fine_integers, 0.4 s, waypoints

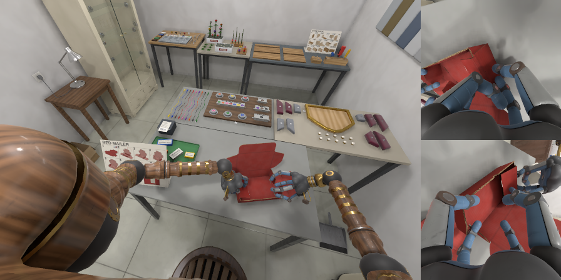R 629 -187 107, -18 77 -61, 68 55 49, 76, tips 0 -48 178, 48 0 179, 0 48 179, -49 0 179. L 547 26 65, 10 -32 -94, -72 63 -29, 51, tips 0 18 179, -26 0 113, 3 -53 177, -27 0 179. Base. Camera 109 27 1030, 60 23 -77, 36 -93 0
62894,-18669,10698,-8091,-23262,-10174,7623,0,-4762,17835,4839,11,17865,28,4822,17872,-4901,9,17867,54686,2647,6502,12322,-28041,5207,5111,0,1774,17904,-2591,17,11344,314,-5297,17713,-2723,26,17859,0,0,0

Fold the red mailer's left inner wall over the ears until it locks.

63102,-18546,11443,-8075,-23271,-10184,11620,0,-7482,17839,6613,11,17871,28,6595,17878,-6650,8,17872,54787,2057,6414,13859,-27511,5184,4976,0,1824,17956,-2577,21,11348,272,-5154,17702,-2743,38,17871,-8,-17,0
